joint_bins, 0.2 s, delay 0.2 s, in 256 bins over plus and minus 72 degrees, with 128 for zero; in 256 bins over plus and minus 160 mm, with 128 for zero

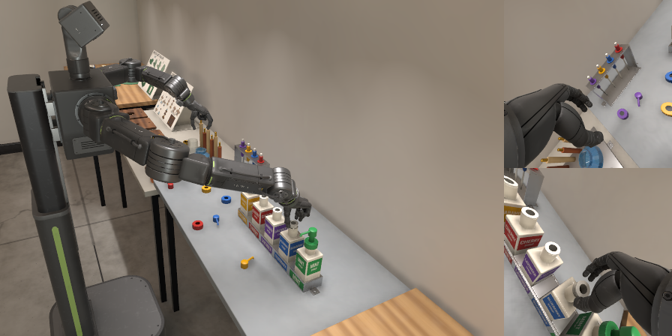R joints 84 75 -101 61 127 -44 -51, 536 -557 166, 4 0 -100, 94 33 4, 37, tips 12 14 105, 20 64 106, 5 64 105, -8 34 54, -18 33 48. L joints 87 49 -92 121 53 -69 64, 505 118 231, 0 0 -100, -97 26 0, 45, tips 12 -11 104, 20 -68 105, 5 -68 106, -8 -34 55, -18 -33 50. Torso joints 754. Base. Camera -51 -1329 829, 44 78 -45, 88 -47 4

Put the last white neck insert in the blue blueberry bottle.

129 126 128 126 126 125 131 57 128 136 128 128 120 128 128 121 128 128 128 128 128 127 129 128 128 128 128 128 128 128 143 128 128 128 128 128 128 128 128 128 128 128 128 128 128 128 128 128 128 128
